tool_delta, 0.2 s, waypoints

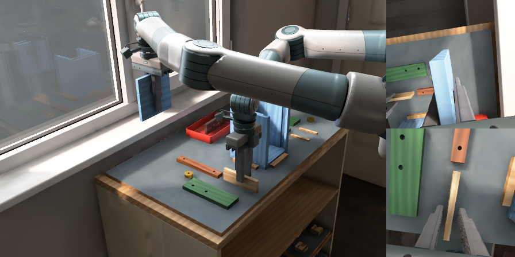R 132 755 1132, 1 100 0, 65 0 76, 30. L -142 536 1215, 0 100 0, -76 0 65, 11. Base. Camera 816, -2 45 89, 100 4 0

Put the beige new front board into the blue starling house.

R500499513500500500500 L500500499500500500489 B500500500
